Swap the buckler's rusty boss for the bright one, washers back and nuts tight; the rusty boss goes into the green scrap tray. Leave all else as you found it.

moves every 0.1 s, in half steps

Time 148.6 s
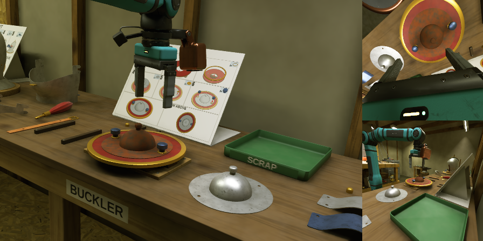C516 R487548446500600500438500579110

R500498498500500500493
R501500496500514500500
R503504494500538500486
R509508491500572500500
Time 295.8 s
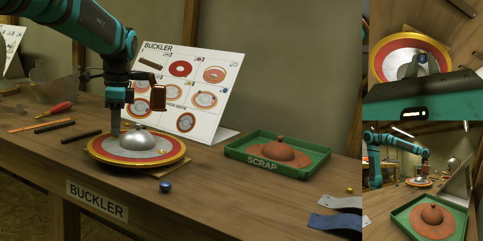C516 R462575462500600500490500600023

R500498498500654500500
R500498498498656500500
R500498498498654500500
R500498498500648502500
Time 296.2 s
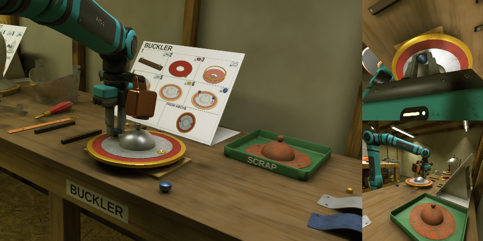C516 R462575462500600500574500567024

R500498498500608500500
R499498496500564500500
hold
hold
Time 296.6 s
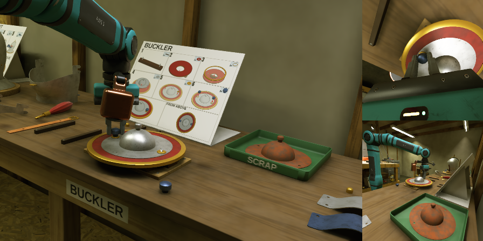C516 R462575462500600500596500527023

hold
hold
R500498498500502500512
hold
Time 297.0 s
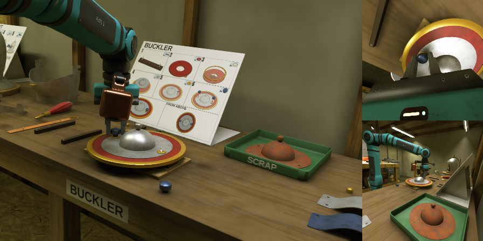C516 R462575462500600500597500525027

hold
hold
R500494498
R499476496500498502500
R501456490500492502500
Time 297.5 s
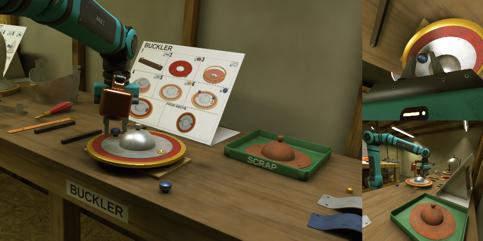C516 R462575462500600499597500525035

R507438463502466500500
R515432433502436500500
R525440404502404500500
R533454388500384500500
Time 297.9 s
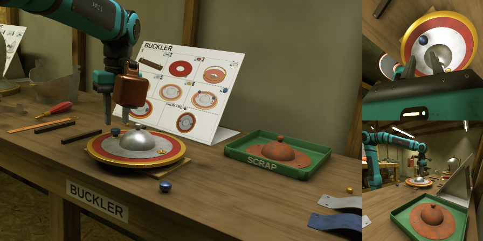C516 R464566455499600500587500550035

R540472385500376500500
R547484386500374498500
R553494392500374498500
R558500395500374498500
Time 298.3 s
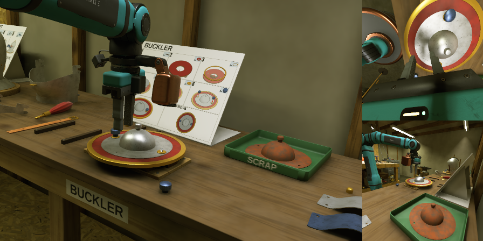C516 R471562437499600500536500593035

R563506402500374498500
R568512408500376498500
R573516413500380498500
R577522418500382500500
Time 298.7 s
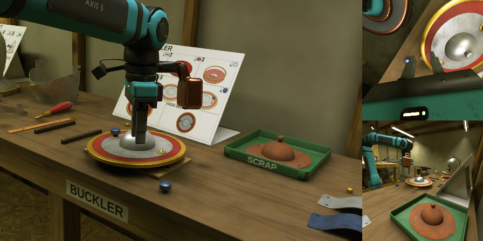C516 R483564421499600500461500592035

R582530424500384500500
R585540430500388498500
R578550441500400498500
R557556458500430498500
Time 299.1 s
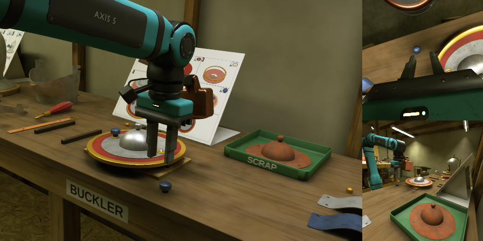C516 R496571410499600500416499555035

R531550475500460498500
R512534488
hold
hold
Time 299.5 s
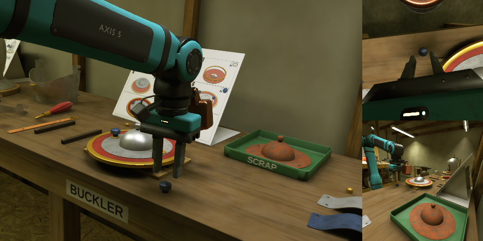C516 R499576408500600500411500545035

hold
hold
R498512500
R498528498
R498540498
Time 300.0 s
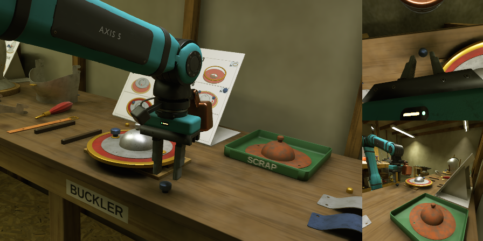C516 R499577408500600500411500545035

R498542498
R498534498
R498526498
R498516500
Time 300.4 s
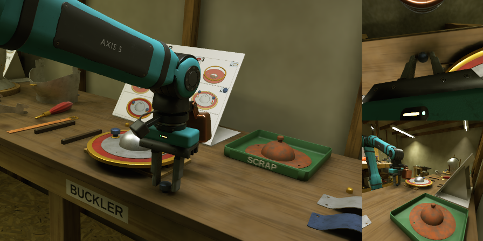C516 R498584408500600500411500545035

hold
hold
hold
R500498498500500500465
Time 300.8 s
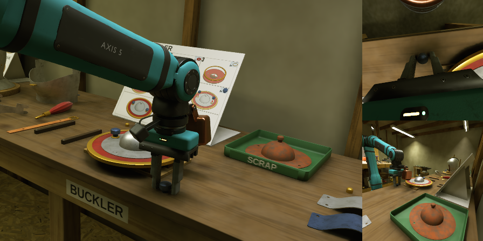C516 R498585408500600500411500545035

hold
hold
hold
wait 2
R497480505500488500500
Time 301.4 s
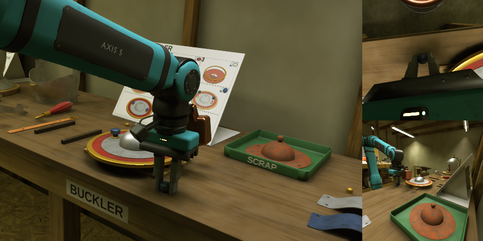C516 R499585408500600500411500545023

R495464511500470500500
R495450525500436500500
R495446539502406500500
R493448549500382502500
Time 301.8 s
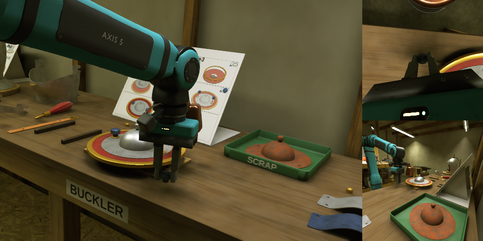C516 R498580411500600500402500519023

R491452554500370502500
R492456556500366502500
R492458556500366500500
R492460556502366500500
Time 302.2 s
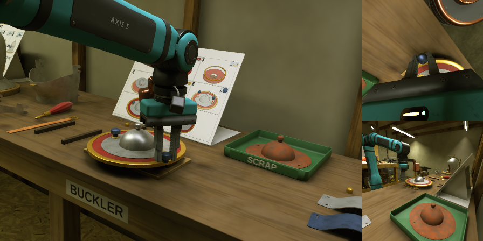C516 R497572420500600500414500450023

R492464556500364500500
R492466556500364502500
R492468556500364502500
R492472556500364502500
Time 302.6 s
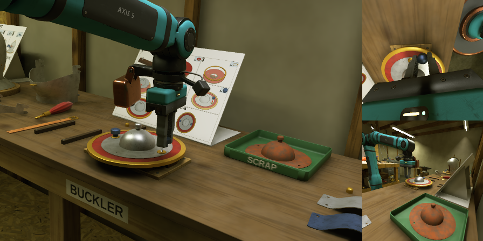C516 R496568428500600500462500408023

R492474556500364500500
R491480554500368500500
R493488549500378500500
R495506537500408500500
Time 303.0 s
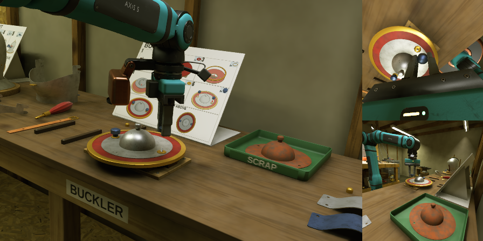C516 R495564438500600500541500409023

R495520523500440500500
R497522510
R498512502502488500500
R500504500502496500500
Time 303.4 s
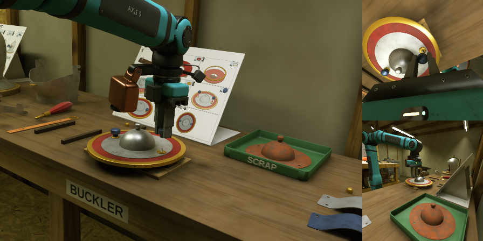C516 R494567441500600499563500423023

hold
R500498498
hold
R497500496
R497512496
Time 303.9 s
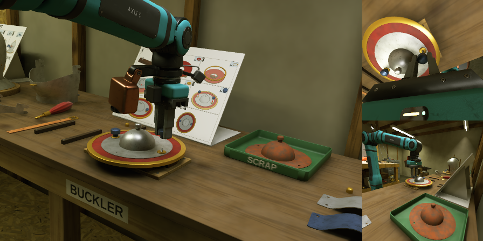C516 R494568441500600500564500423023

R495528495
R497534496
R497534496
R500526498
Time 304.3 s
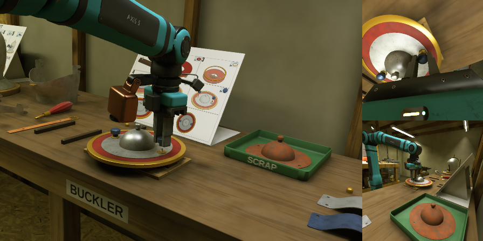C516 R494573441500600500564500423023

R500520498
R499512496
hold
hold
R498500498
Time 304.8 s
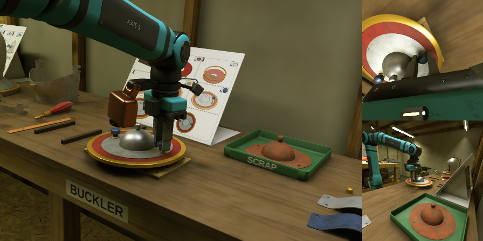C516 R494575441500600500564500423023

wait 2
R498500498500546500500
R498500498500592500500
R500500498500630500500
R500500498500646500500
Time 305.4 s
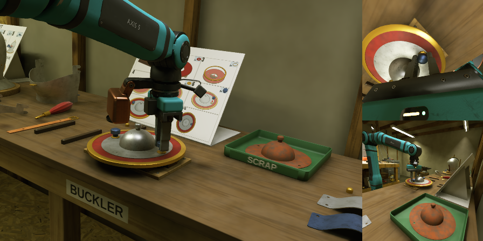C516 R494575441500600500532500405023

R500500498500652500500
R500500498500654500500
R499500496500654500500
R499500496500654500500
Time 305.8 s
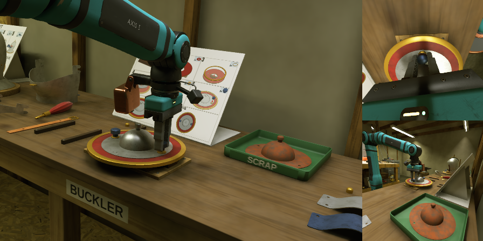C516 R494575441500600500452500412023

R497500496500654500500
R497500496500654500500
R497500496500654500500
R497500496500654500500
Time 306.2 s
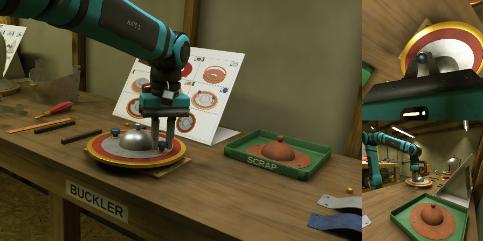C516 R494575441500600500403500477023

R497500496500654500500
R497500496500654500500
R497500496498654500500
R497500496498654502500
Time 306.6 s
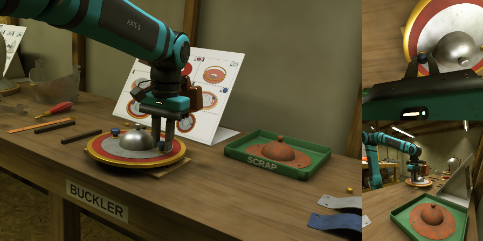C516 R494575441500600500418500557023

R497500496500654502500
R497500496500654500500
R497500496500654500500
R498500498498654502500
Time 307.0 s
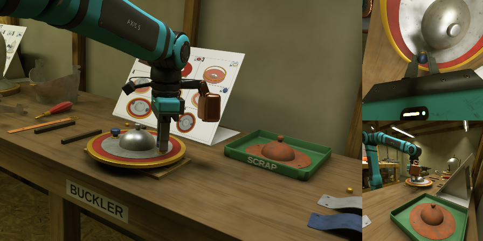C516 R494575441500600500487500599023

R498500498498654502500
R496500499498654502500
R496500499500654500500
R496498499500654500500
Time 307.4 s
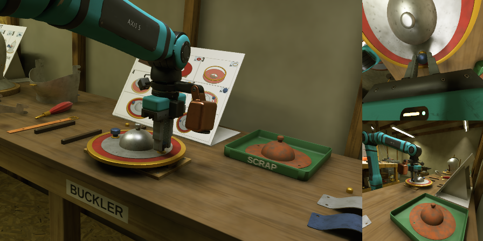C516 R494575441500600500565500576023

R498498498500654500500
R498498498500646500500
R498498498500608500500
R498498498500562500500
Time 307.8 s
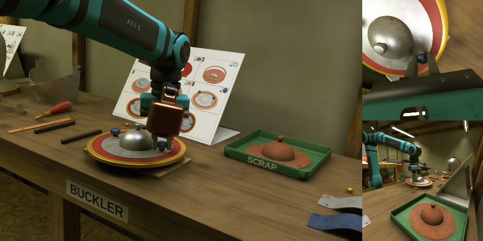C516 R494575441500600500600500508023

hold
hold
hold
hold
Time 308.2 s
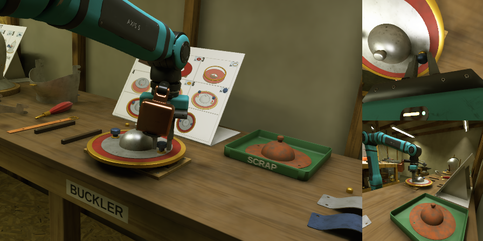C516 R494575441500600500600500496023

R498498498500498500512
R498498498500490500500
R498498498500452500500
R500498498500408500500
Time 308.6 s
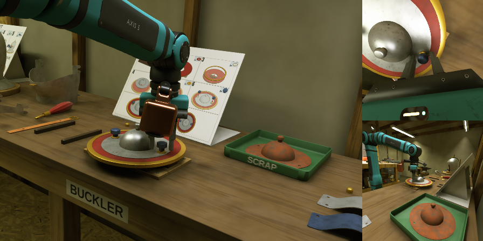C516 R494575441500600500600500509035

R500498498500372500500
R500498498500356500500
R500498498500350500500
R500498498500348500500
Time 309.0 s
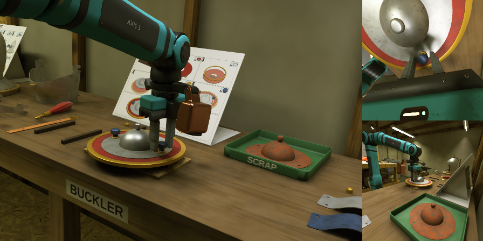C516 R494575441500600500573500568035

R500498498500348500500
R498498498502348500500
R498498498502350500500
R498498498502348500500
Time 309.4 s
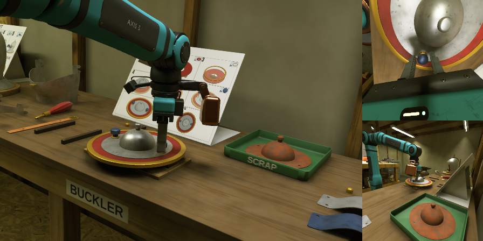C516 R494575441500600500488500599035

R500498498500348500500
R500498498500348500500
R500498498500348500500
R500498498502350500500
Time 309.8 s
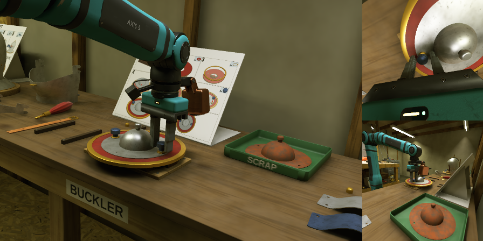C516 R494575441500600499419500558035

R500498498502350500500
R500498498500348502500
R500498498500348500500
R500498498500348500500
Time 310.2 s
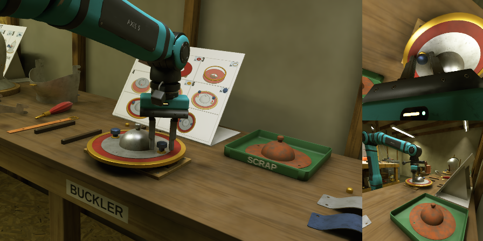C516 R494575441500600500402500479035

R500496498500348500500
R500496498500348502500
R500496498500348502500
R500498498500350502500
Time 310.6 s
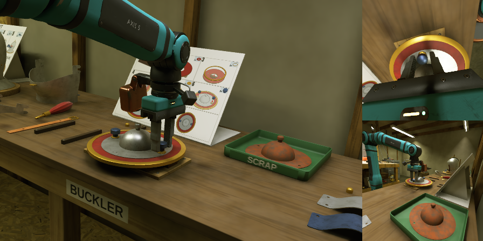C516 R494575441500600500450500414035

R500498498500350500500
R500498498500348500500
R498498498500348500500
R498498498500356500500
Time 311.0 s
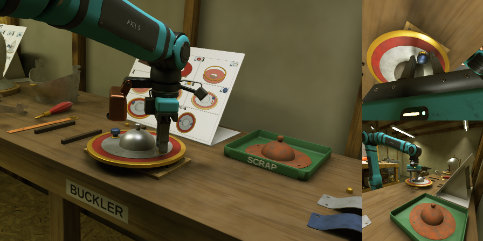C516 R494575441500600500530500405035

R498498498500390500500
R500498498500432500465
hold
R500498498500498500500
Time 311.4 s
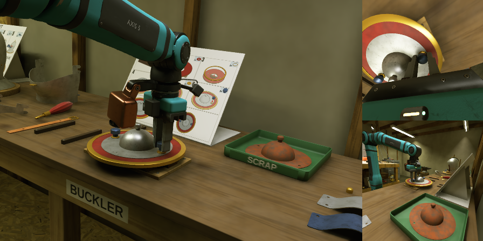C516 R494575441499600500564500423023

R500498498500546500500
R500498498500592500500
R500498498500628500500
R500498498500646500500
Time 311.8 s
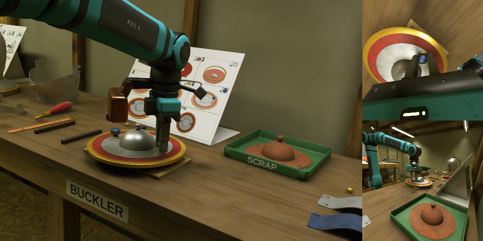C516 R494575441500600500522500402023

R500498498500650500500
R500498498500652500500
R500498498500652500500
R499498496500654500500
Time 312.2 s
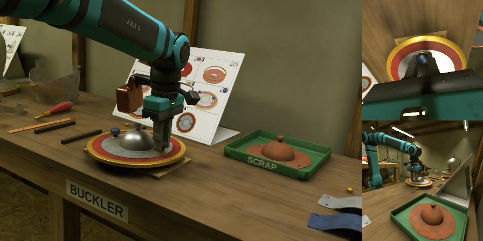C516 R494575441500600500442500418023

R499498496500654500500
R499498496500652500500
R499498496500652500500
R499498496500652500500
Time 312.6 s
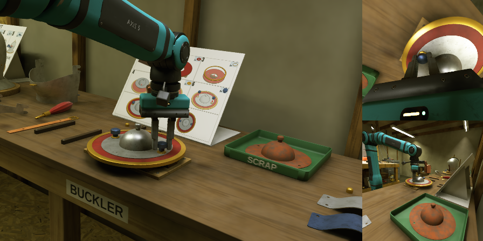C516 R494575441500600500401500488023

R497498496500654502500
R497498496500654502500
R497496496500652502500
R497496496500652502500
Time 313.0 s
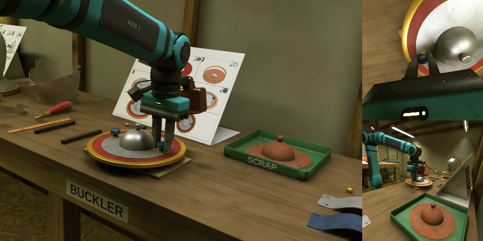C516 R494575441500600500425500566023

R497496496500652502500
R497496496500652502500
R495496497500652502500
R495496497500652502500
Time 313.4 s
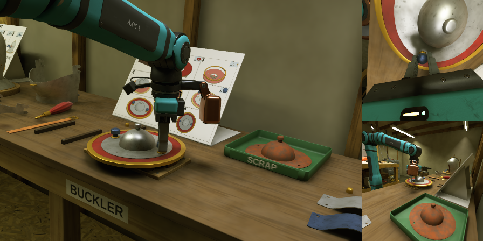C516 R494575441500600500498500600023

R495496497498654502500
R496496499498654502500
R496496499498654502500
R496496499500652500500
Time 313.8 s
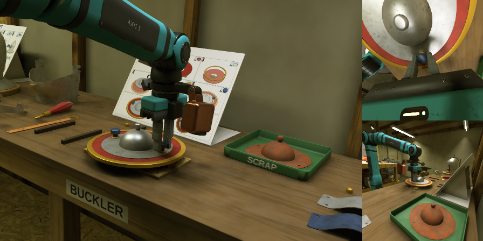C516 R494575441500600500573500568023

R496496499500652500500
R496496499500644500500
R498496500500606502500
R498496500500562502500
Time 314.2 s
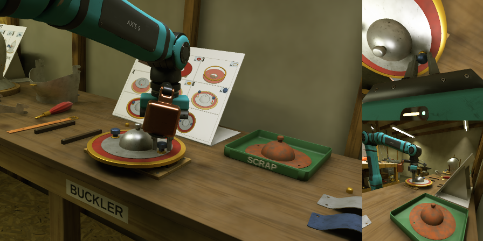C516 R494575441500600500600500503023

hold
hold
hold
hold
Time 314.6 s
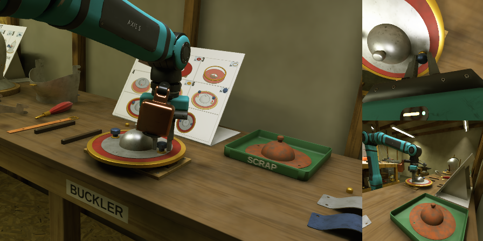C516 R494575441500600499600500496023

R498496500502498500512
R498496500502490500500
R498496498500450500500
R498498498500406500500
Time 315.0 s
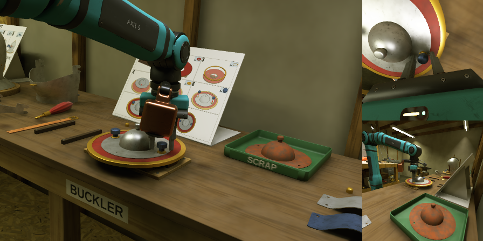C516 R494575441500600500600500509035

R500498498500372500500
R500498498500356500500
R500498498500352500500
R500498498500348500500
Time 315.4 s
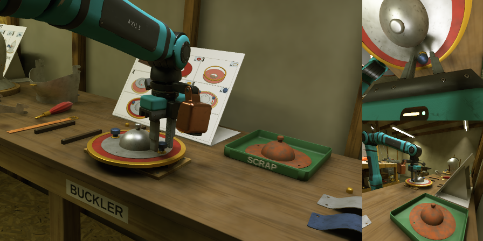C516 R494575441500600499566501576035

R498498498502348500500
R498498498502348500500
R497498496502348500500
R500498498500348500500
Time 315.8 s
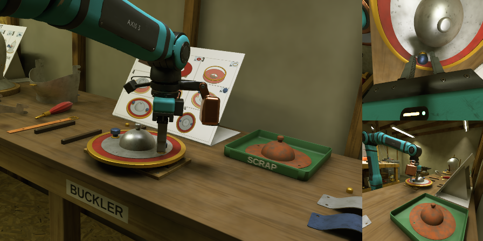C516 R494575441500600500488500599035

R500498498500348500500
R500498498500350500500
R500498498502350500500
R499498496502348500500
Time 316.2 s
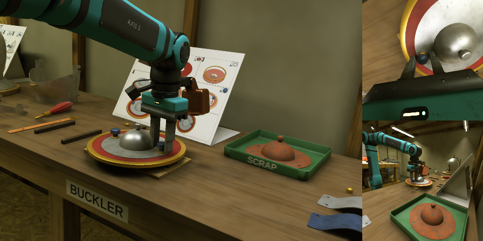C516 R494575441500600499419500558035

R500498498502348500500
R500498498500348500500
R500496498500348500500
R500496498500348502500
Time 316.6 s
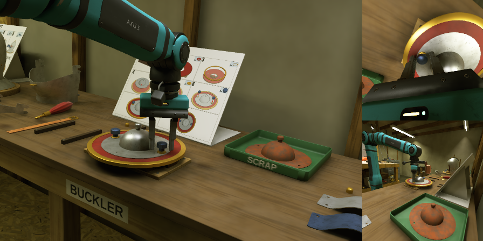C516 R494575441500600500401500489035

R500496498500348502500
R500498498500350502500
R500498498500350500500
R500498498500348500500
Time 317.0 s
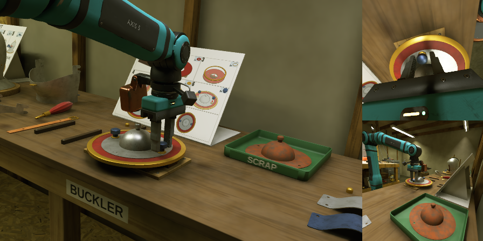C516 R494575441500600500449500414035

R500498498500348500500
R500498498500348500500
R500498498500348500500
R498498498500356500500
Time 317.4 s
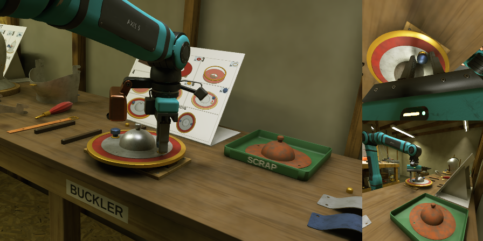C516 R494575441500600500530500405035

R498498498500390500500
R498498498500432500465
hold
R500498498500498500500
